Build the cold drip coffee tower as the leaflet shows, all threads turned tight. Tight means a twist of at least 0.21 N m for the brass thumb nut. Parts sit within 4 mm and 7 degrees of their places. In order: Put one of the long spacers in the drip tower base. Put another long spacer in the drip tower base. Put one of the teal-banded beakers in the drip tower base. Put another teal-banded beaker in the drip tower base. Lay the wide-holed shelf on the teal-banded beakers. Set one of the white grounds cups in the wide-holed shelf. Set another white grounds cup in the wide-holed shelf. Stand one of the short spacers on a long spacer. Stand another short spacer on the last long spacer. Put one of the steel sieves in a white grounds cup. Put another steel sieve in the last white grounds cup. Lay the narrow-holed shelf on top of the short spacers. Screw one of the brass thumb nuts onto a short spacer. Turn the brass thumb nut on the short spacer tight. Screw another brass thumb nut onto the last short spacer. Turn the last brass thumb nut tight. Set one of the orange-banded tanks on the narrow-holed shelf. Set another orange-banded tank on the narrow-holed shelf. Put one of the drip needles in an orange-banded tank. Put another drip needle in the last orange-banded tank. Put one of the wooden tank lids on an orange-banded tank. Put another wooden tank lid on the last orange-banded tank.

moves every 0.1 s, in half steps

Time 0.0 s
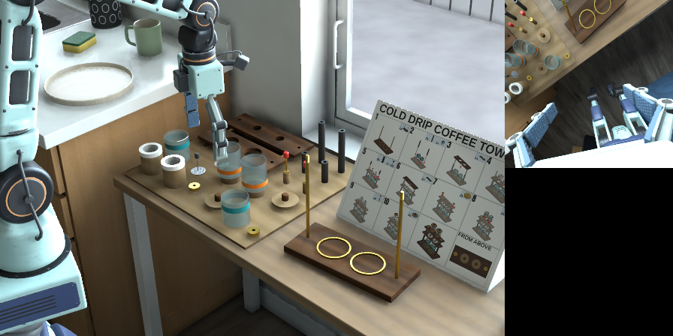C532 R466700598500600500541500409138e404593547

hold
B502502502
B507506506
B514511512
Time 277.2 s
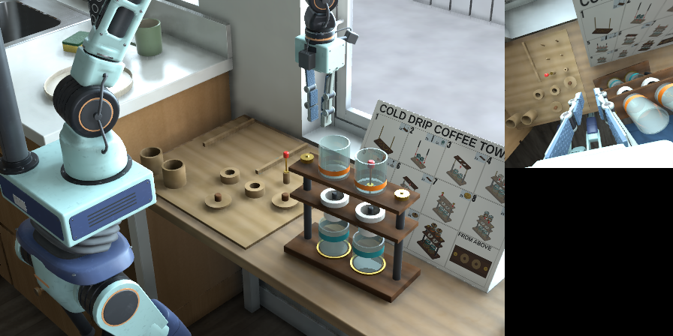C532 R525714648500600500569500428027e448604629

R464564579
R464562579501500498503
R464562579
R464564579
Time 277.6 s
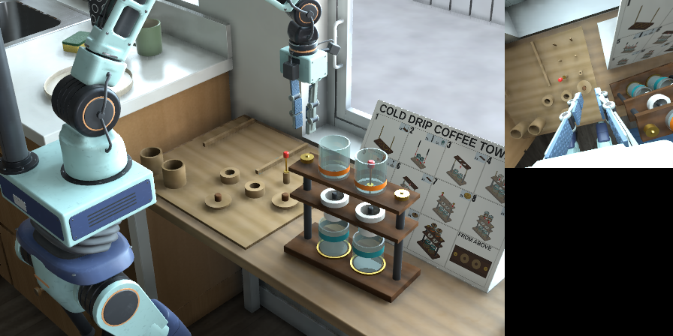C532 R517727665500600500569500428030e449608637

R464564579
R463564578
R465564572
R471562561
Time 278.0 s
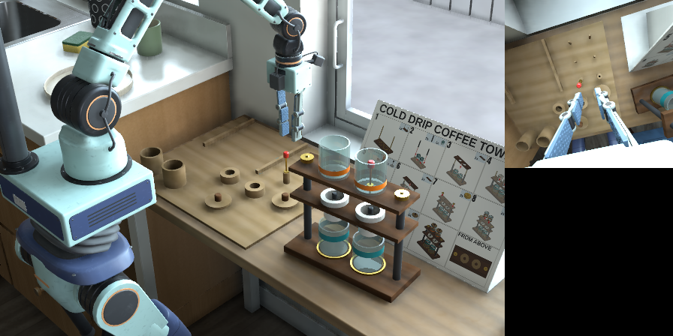C532 R509742681500600500570500428030e450614648

R482550542500500500503
R490536525
R494522513
R498514506
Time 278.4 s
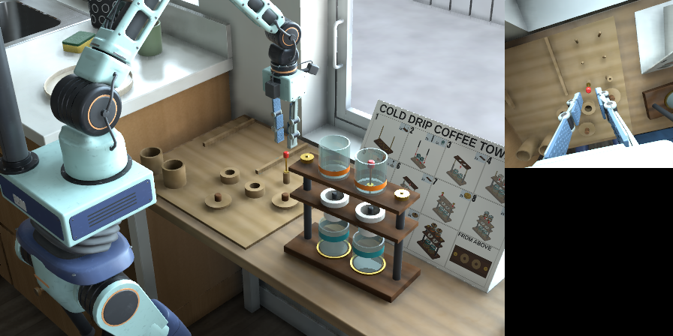C532 R507749686500600499569500428033e452619654

R499508502
R500504500
hold
hold
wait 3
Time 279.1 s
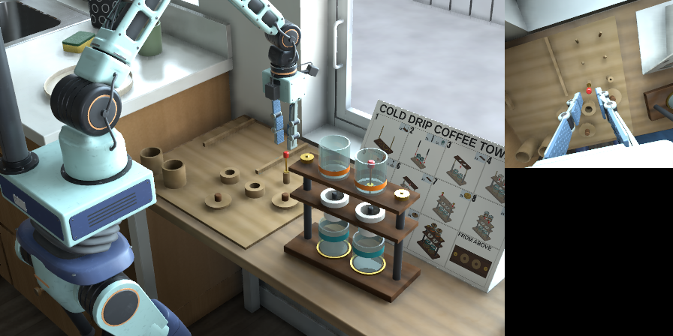C532 R507750687500600500569500428033e452620654

R500518500
R501534498
R501536498502500501500
R500528500
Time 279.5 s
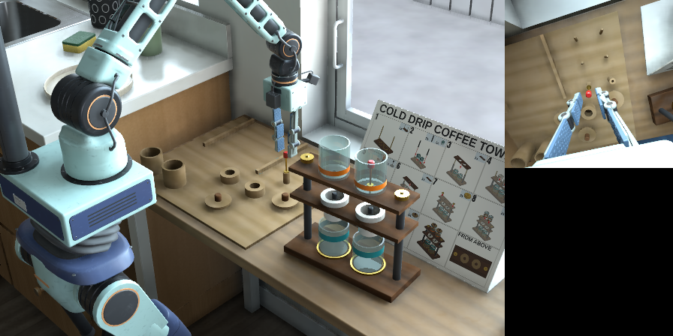C532 R507756686499600500569501428033e454622655

R500518500
R500510500
hold
hold
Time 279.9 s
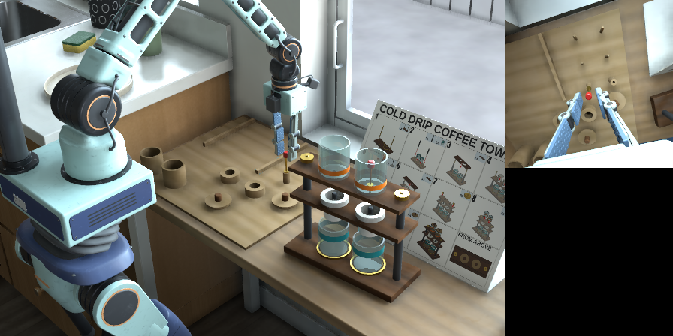C532 R507758686500600500569501428033e456624656

R500500500500500500467
hold
hold
hold
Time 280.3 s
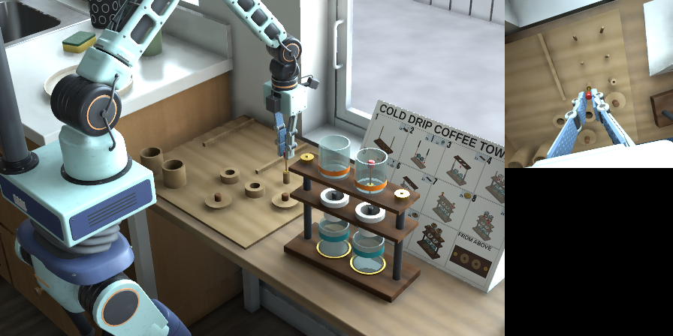C532 R507758686500600500569501428013e456624656

hold
hold
hold
hold
R500480500
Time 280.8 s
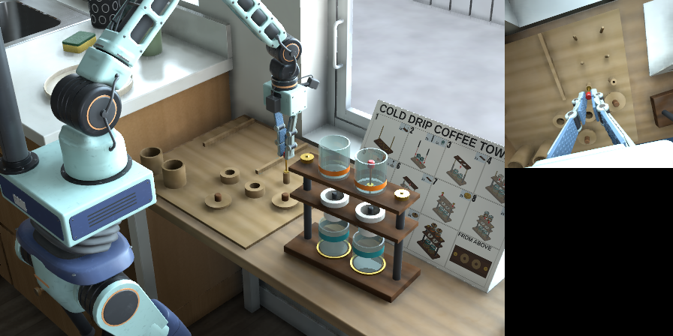C532 R507758686500600500569501428013e456624656

R500460500
R501446498
R501442496
R507436482
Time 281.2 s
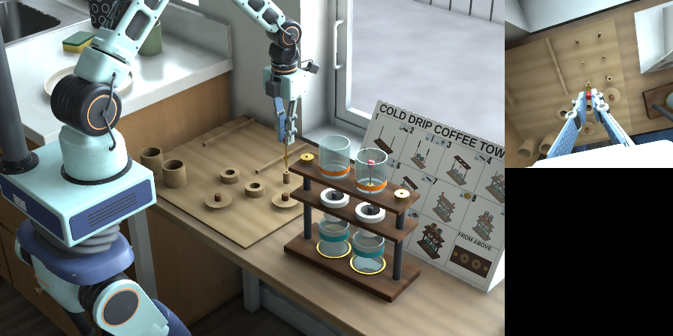C532 R507746686500600501570501428013e452618652

R511432468
R516430451
R518428440
R521428432
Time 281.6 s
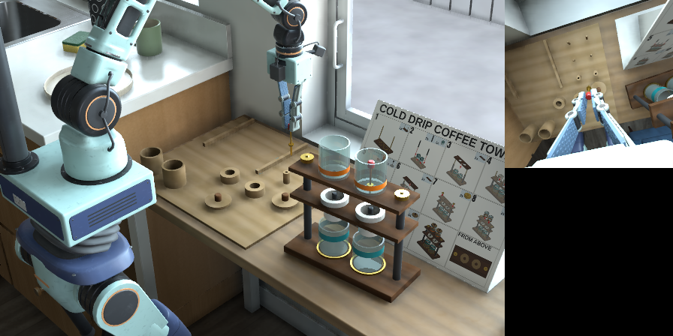C532 R511730674500600501569501428013e448610643

R524426429
R524426426
R522428428
R522426428
